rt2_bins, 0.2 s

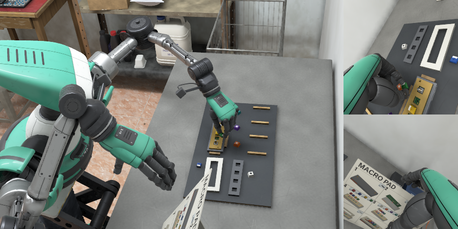R 468 -279 387, 0 0 -100, 100 0 0, 96, tips 15 -12 123, 21 106 124, 4 106 125, -13 107 122, -28 104 102. L 548 196 70, 1 0 -100, -80 59 0, 2, tips 15 -35 124, 16 -59 126, 7 -44 66, -10 -42 58, -22 -41 53. Base. Camera 743 -859 1077, -25 72 -65, 97 24 -10

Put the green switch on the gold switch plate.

0 128 128 128 128 128 128 0 128 128 128 128 128 128 128 128 128 128 128 128 128 128 128 119 135 128 128 128 198 255 128 128 128 128 128 128 128 128 128 128 128 128 128 128 128 128 128 128
